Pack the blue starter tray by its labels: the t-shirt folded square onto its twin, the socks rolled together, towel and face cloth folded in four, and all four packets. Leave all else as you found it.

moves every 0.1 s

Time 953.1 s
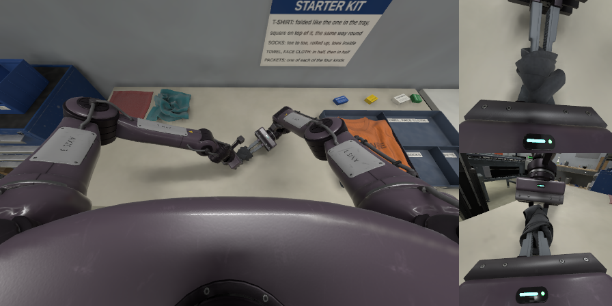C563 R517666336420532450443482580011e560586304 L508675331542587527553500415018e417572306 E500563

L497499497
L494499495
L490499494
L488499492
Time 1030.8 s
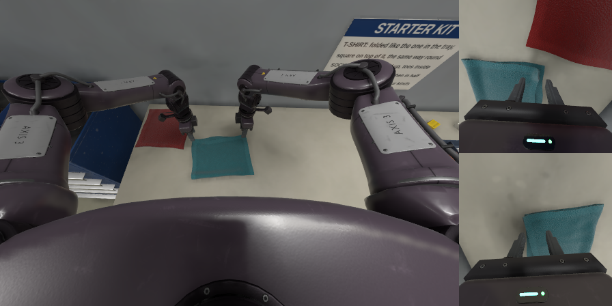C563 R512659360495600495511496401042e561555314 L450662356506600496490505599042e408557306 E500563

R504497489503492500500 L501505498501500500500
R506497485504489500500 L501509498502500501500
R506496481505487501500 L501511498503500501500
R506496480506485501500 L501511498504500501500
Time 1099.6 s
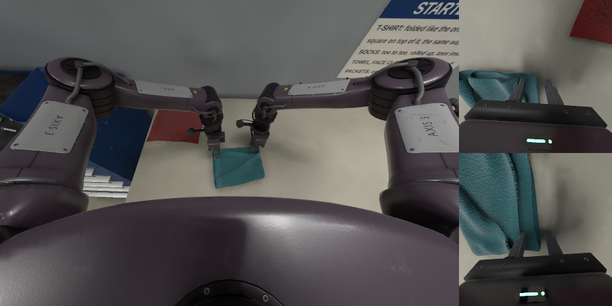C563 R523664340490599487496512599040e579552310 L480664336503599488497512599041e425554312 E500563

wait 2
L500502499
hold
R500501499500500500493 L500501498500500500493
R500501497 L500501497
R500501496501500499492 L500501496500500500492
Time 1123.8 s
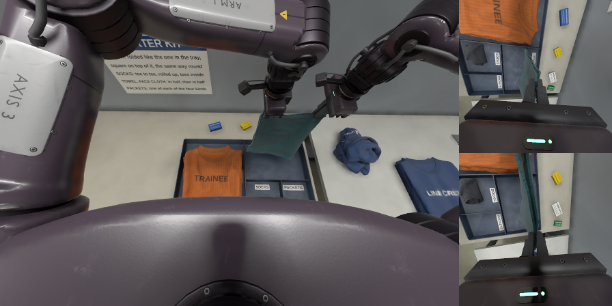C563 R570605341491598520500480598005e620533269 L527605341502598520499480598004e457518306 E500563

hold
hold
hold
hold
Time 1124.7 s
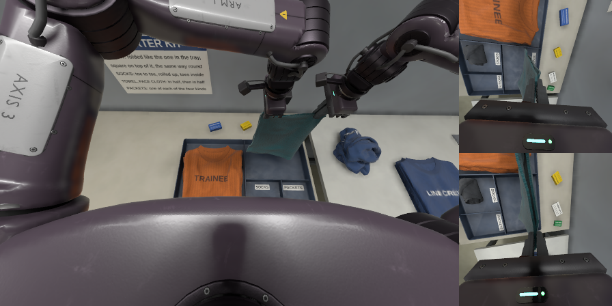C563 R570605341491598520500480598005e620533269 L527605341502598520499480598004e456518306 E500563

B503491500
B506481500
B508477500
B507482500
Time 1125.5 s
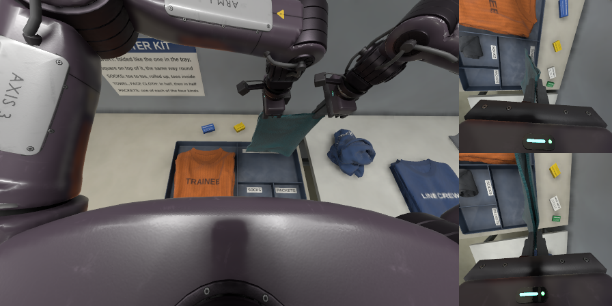C563 R569605341491598520500480598005e618532268 L526605341502598520499480598004e454518305 E500563

hold
hold
hold
hold
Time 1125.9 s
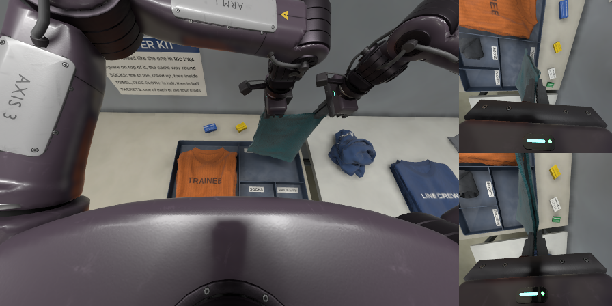C563 R571605342491598520501480598005e620533268 L528605341502598520499480598004e457518306 E500563

hold
hold
R496498498 L496499498
hold
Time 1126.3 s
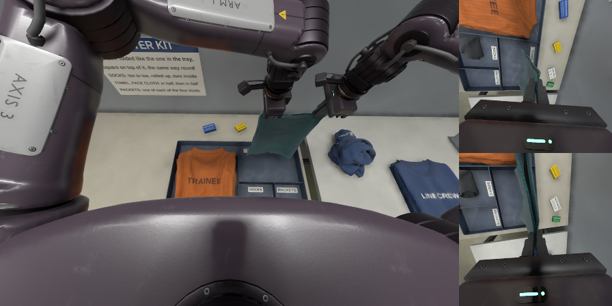C563 R570605341492598520500480598005e620532269 L527605341502598520499480598004e457518306 E500563

hold
hold
hold
hold
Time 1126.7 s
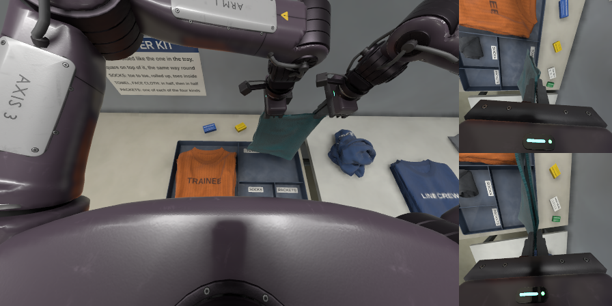C563 R571605342491598520500480598005e619533268 L527605341502598520499480598004e457518306 E500563

L497498498
hold
hold
hold
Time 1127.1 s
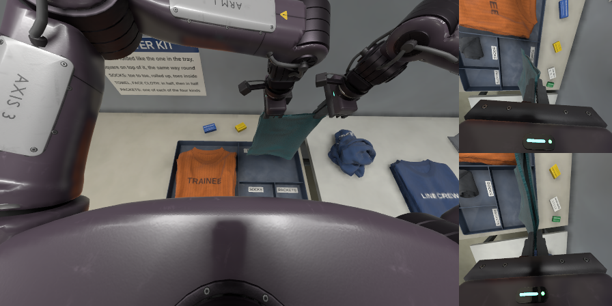C563 R570605341491598520500480598005e620533269 L527605341502598520499480598004e457518306 E500563

hold
hold
hold
hold
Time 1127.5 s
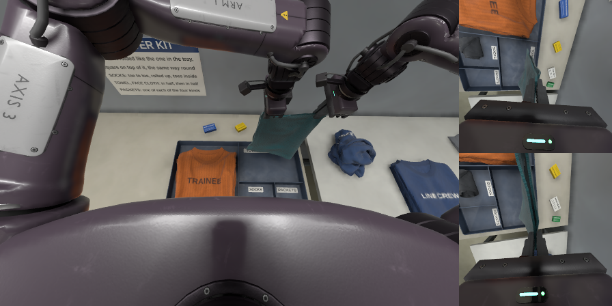C563 R570605341491598520500480598005e620533268 L527605341502598520499480598004e457518306 E500563

hold
hold
hold
hold
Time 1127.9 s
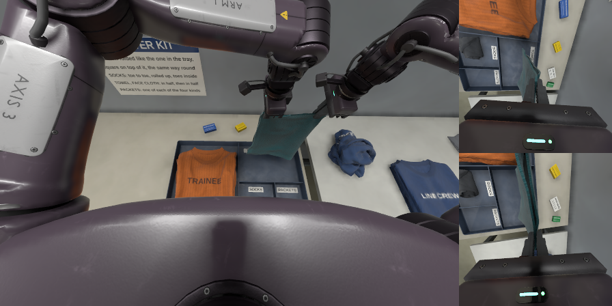C563 R570605341491598520500480598005e620533269 L527605341502598520499480598004e457518306 E500563

hold
hold
hold
hold
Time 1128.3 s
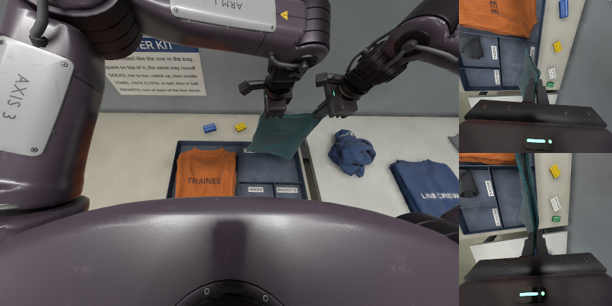C563 R570605341491598520500480598005e620533269 L527605341502598520499480598004e457518306 E500563

hold
hold
hold
hold
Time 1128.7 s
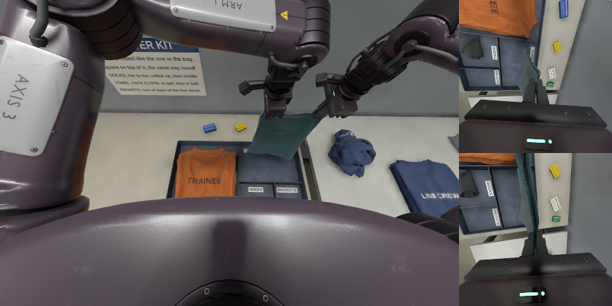C563 R570605341491598520500480598005e620533269 L527605341502598520499480598004e457518306 E500563

hold
hold
hold
R498498505 L498499503
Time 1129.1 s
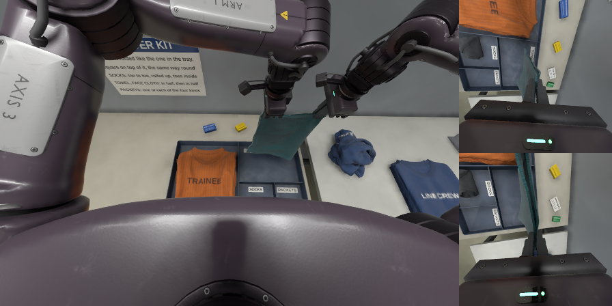C563 R570605341491598520500480598005e620533268 L527605341502598520499480598004e457518306 E500563

R498498512501499500500 L498499509501499499500
R498499520502498499500 L498500515502498499500
R497499526503498499500 L497500520503497499500
R497498527503497499500 L498499520503497498500
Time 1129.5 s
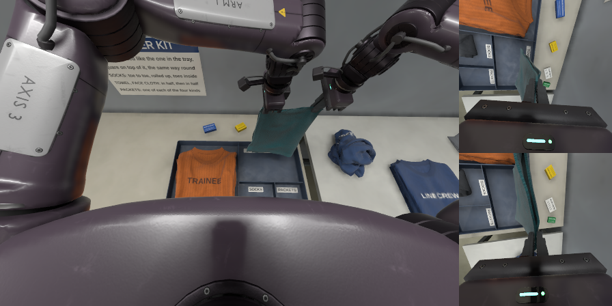C563 R570605350491597522498478598005e617531274 L527605348503597522496478597004e457519306 E500563

R498497525503497499500 L498499519503497498500
R497497523504497499500 L498499517503497498500
R497498521504497499500 L498499515503498499500
R498498520503497499500 L498499514503498499500
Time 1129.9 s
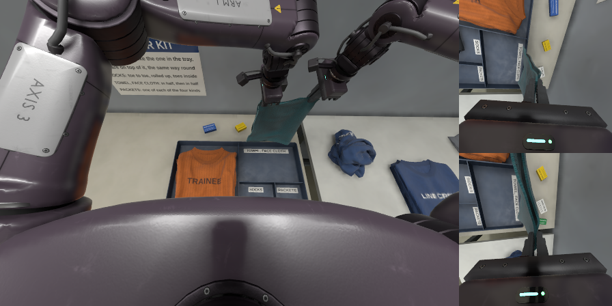C563 R569604361492596525493474596005e613529280 L527605356504596526491474596004e458521306 E500563

R499498519503498499500 L498499514502497498500
R498499517503498499500 L498500513502497498500
R497499515503497498500e490495511 L498500511503497498500
R498498513503497498500 L498500509503497498500
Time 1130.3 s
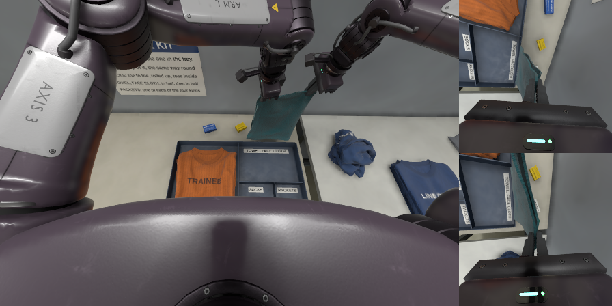C563 R569605369492596528489471595005e609528284 L527605362505595530487471595004e458522307 E500563

R498497511503497499500 L497499508503497499500
R498499508503497499500 L498499506502497499500
R499499506503497499500 L499500503502497498500
R499499503503498499500 L499501502503497498500
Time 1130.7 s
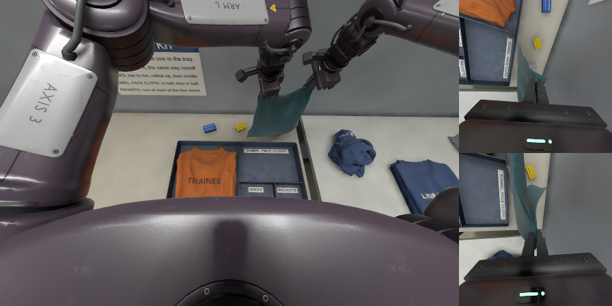C563 R569604374493594532484467593005e608528286 L526606366506594533482469593003e458523307 E500563

R498500501503498499500 L498502501
R498504499 L498506499501499499500
R499510498 L498511498
R499516499 L499517498e506508501
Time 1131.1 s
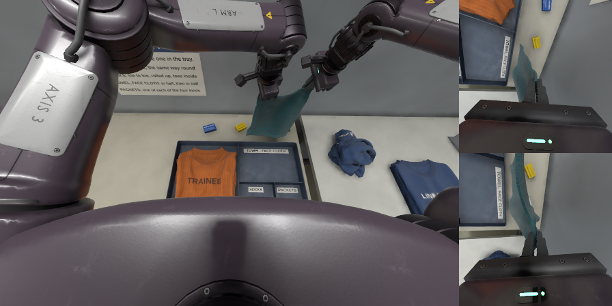C563 R568606375493594534482465592005e608529286 L526608366506593535480467592003e458525308 E500563

R499519499 L499521499
R499520498 L499521499
R499518498 L499519498
R499513498500500500500 L498514497
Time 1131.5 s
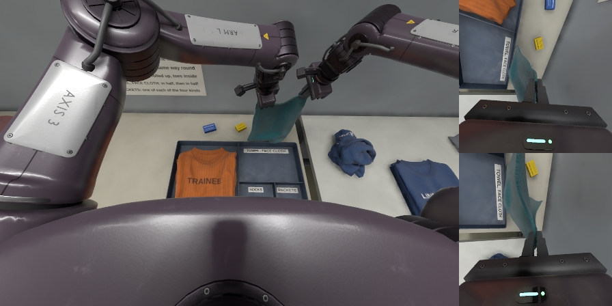C563 R569616374493594534482465592005e608532287 L526618366506594535480467592003e459529309 E500563

R498508497500501501500 L498508497500501501500
R498505494499502501500 L498505496500502501500
R499504492499502501500 L499504493500503501500
R499504489499503501500 L498503491499503500500
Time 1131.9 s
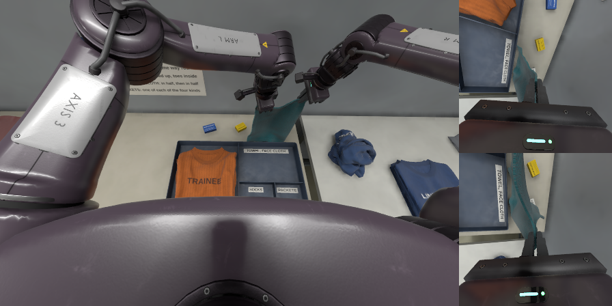C563 R568619373492594533485466593005e609534287 L526621365506594534483467593003e459531309 E500563

R499504487 L498503489499502500500
R499504484499502500500 L499503488499502501500
R499503482499503501500 L499503486499503501500
R500502480499503501500 L498502484500503501500
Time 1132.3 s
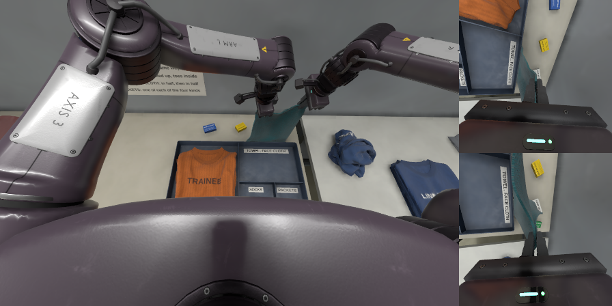C563 R569621367493594532489467594005e612535283 L526623360506594532487469594003e458531310 E500563

R499502478499503501500 L498502482500502501500
R499502476499502501500 L498502481499502501500
R499501475498502501500 L498501480499503501500
R499501473498503501500 L498500479499503501500e499496499
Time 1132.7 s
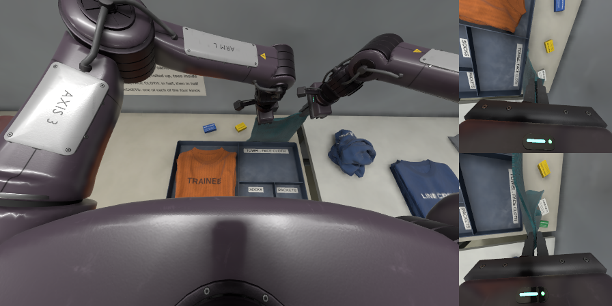C563 R569622357492595530492469595005e616537278 L526624353506595531491469595003e456530310 E500563

R499500473499503500500 L498500479499503500500e500495499
R500500477499502500500 L498500482499502500500e500499500
R499499482 L499499487
R499499490 L499500493500501501500
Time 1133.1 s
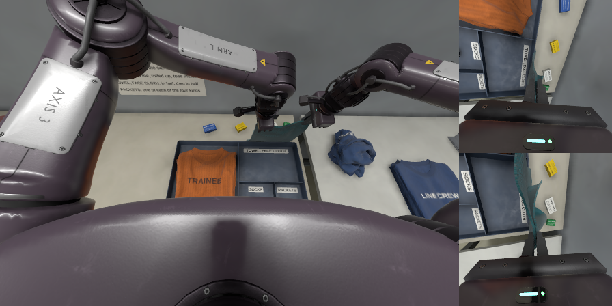C563 R569623348493595529495470595005e619538272 L526624346507595530493470595003e455528310 E500563

R499499497500501500500
hold
hold
L498499498
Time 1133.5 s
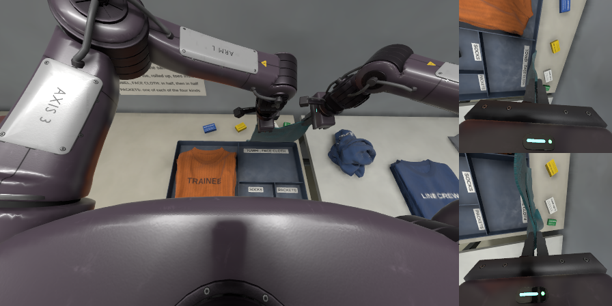C563 R569623347493595529496470595005e619538271 L526625345506595530494470595003e455528310 E500563

R499499498
hold
hold
hold
hold
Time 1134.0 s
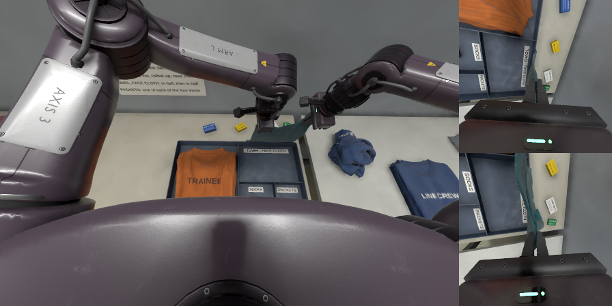C563 R569623347493595529496470595005e619538271 L526625345506595530494470595003e455528310 E500563

hold
hold
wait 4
R499495499499501500500 L499494499
R499490499 L499489500499501500500
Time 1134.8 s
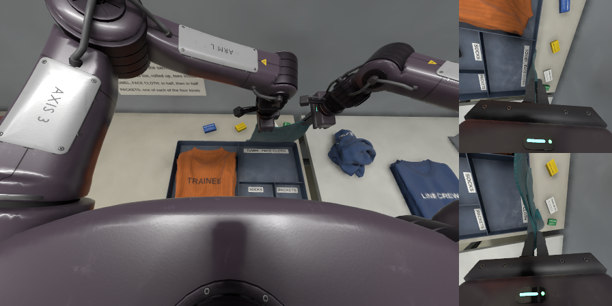C563 R569622347493596528497471596005e619538271 L526623345506595530494470595003e455528310 E500563

R499484499498501500500 L499484501497502501500
R498481498497502500500e496490505 L499480501497502501500
R499479499496502500500e495487506 L499478501497502501500
R499479499496502500500 L498477502497502501500
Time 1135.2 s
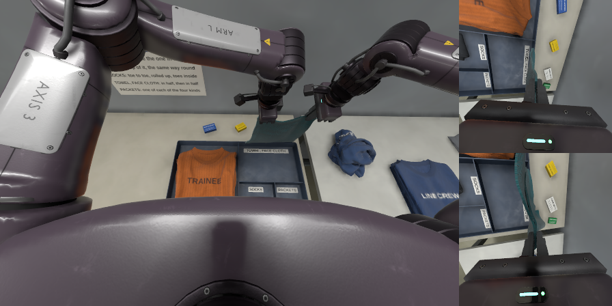C563 R569615347493597525499475597005e618534272 L526616346506596526497474597003e455524309 E500563

R499480499496502501500 L498478501497502501500
R499481499497502500500 L499479501497502501500
R499484498498501500500 L499483501497501501500
R499488498498501500500 L499487500498501501500
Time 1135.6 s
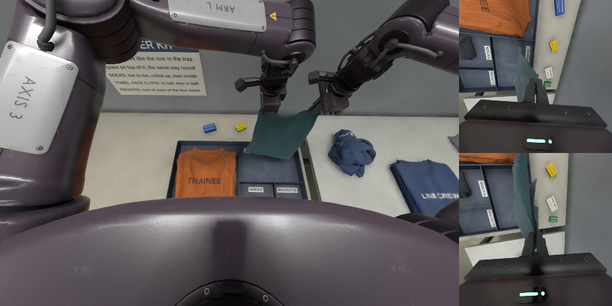C563 R569607347493598520501480598005e617531274 L526607348505598521500479598003e455520307 E500563

R499493499 L499493499
hold
hold
hold
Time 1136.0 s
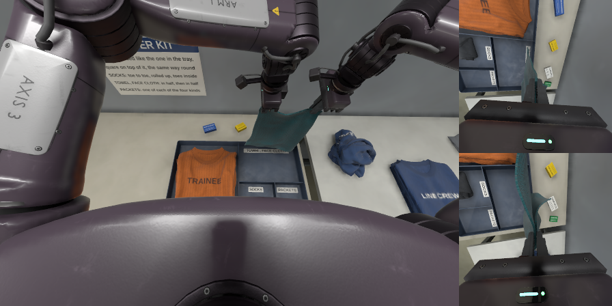C563 R569606347493598520502480598005e616531274 L526606348504598520501480598003e456520307 E500563

L498499498
R499494498e499495502 L498495498e503494499
R499486498e499487502 L499487498e504487499
R498481498e499481502 L499481498e504483500
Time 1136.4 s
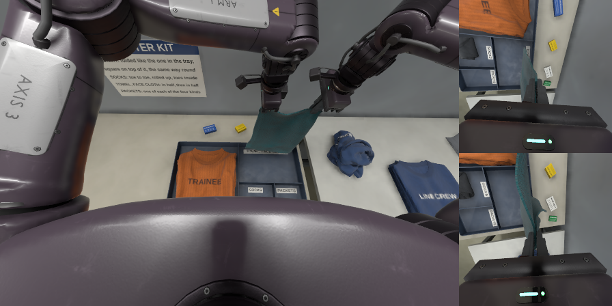C563 R569606347493598520502480598005e617531274 L526606348504598520500480598003e456519306 E500563

R498481498e499481503 L498481498e503484500
R499486498e499486503 L498486499e503488500
R499494499
hold
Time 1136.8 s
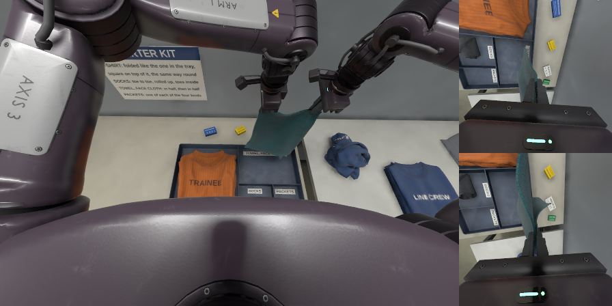C563 R569606347493598520502480598005e617531274 L526606348504598520500480598003e456519307 E500563

hold
hold
hold
hold
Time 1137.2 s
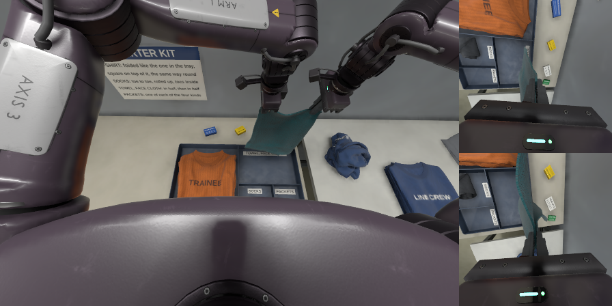C563 R569606347493598520502480598005e616531274 L526606348504598520500480598003e456519306 E500563

hold
hold
hold
hold
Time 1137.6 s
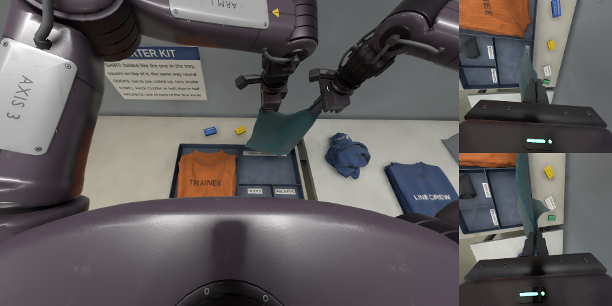C563 R569606347493598520502480598005e617531274 L526606348504598520500480598003e456519306 E500563

hold
hold
hold
hold
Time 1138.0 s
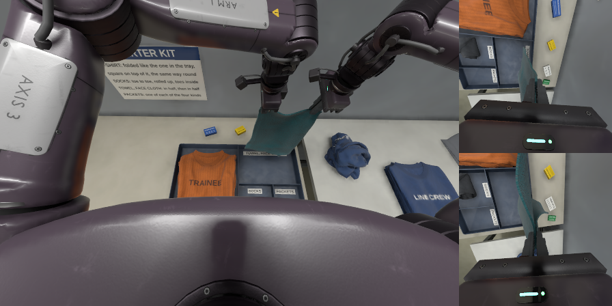C563 R569606347493598520502480598005e617531274 L526606348504598520500480598003e456519306 E500563

hold
hold
hold
hold
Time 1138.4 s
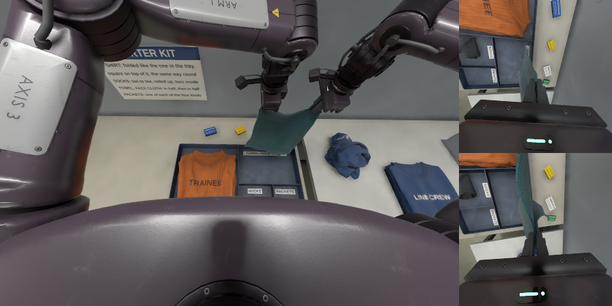C563 R569606347493598520502480598005e617531274 L526606348504598520500480598003e456519306 E500563

hold
hold
hold
hold
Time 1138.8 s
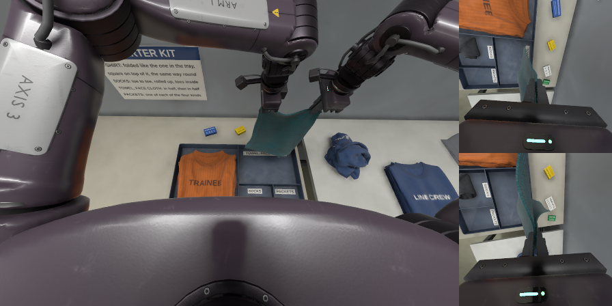C563 R569606347493598520502480598005e617531274 L526606348504598520500480598003e456519306 E500563

hold
hold
hold
hold
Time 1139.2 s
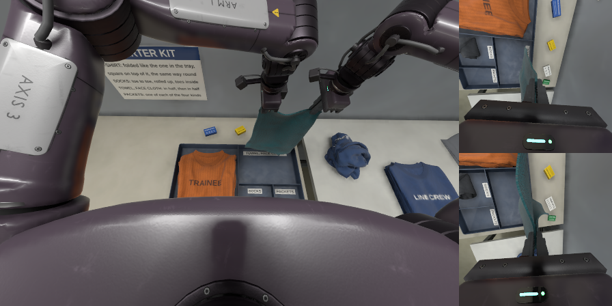C563 R569606347493598520502480598005e617531274 L526606348504598520500480598003e456519306 E500563

hold
hold
hold
hold
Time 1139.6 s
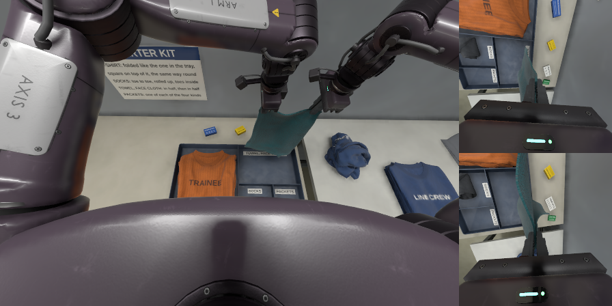C563 R569606347493598520502480598005e617531274 L526606348504598520500480598003e456519306 E500563

hold
hold
hold
hold
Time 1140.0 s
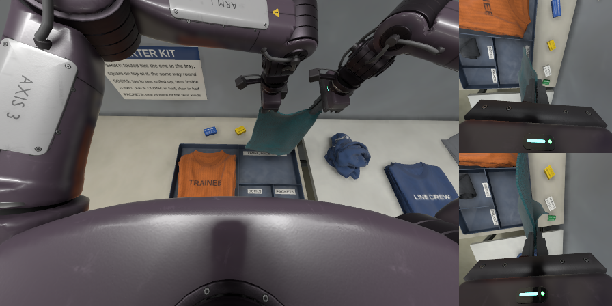C563 R569606347493598520502480598005e617531274 L526606348504598520500480598003e456519306 E500563

hold
hold
hold
hold
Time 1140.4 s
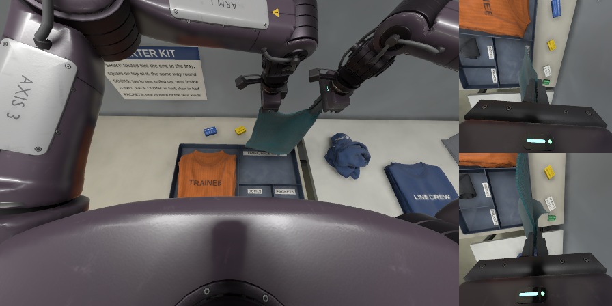C563 R569606347493598520502480598005e617531274 L526606348504598520500480598003e456519306 E500563

hold
hold
hold
hold
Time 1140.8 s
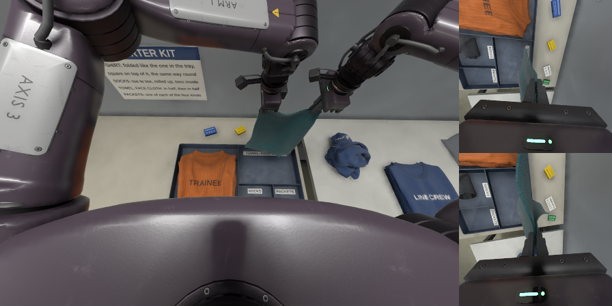C563 R569606347493598520502480598005e617531274 L526606348504598520500480598003e456519306 E500563

hold
hold
hold
hold
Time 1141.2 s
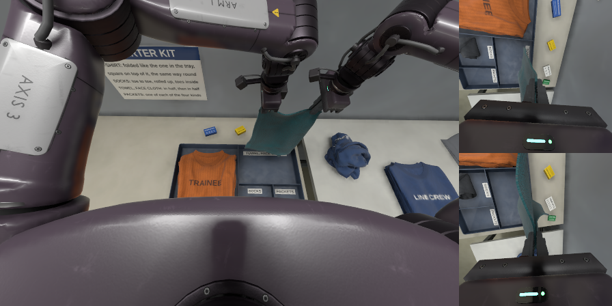C563 R569606347493598520502480598005e617531274 L526606348504598520500480598003e456519306 E500563

hold
hold
hold
R497492499 L496492499
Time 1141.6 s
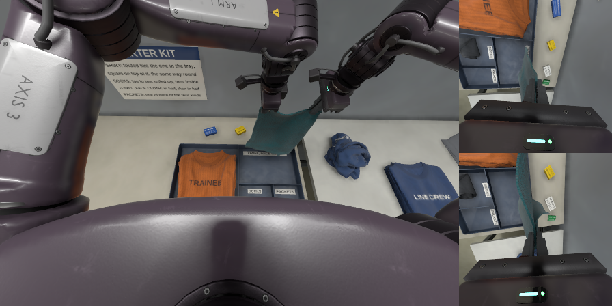C563 R569606347493598520502481598005e617531274 L526606348504598520501480598003e456519306 E500563

R495484500501500500500e497491501 L494484499501500500500
R492476502503499500500e494484501 L491476500502499500500
R489472502503499500500 L487473500503499500500
R487478502502500499500 L484479501
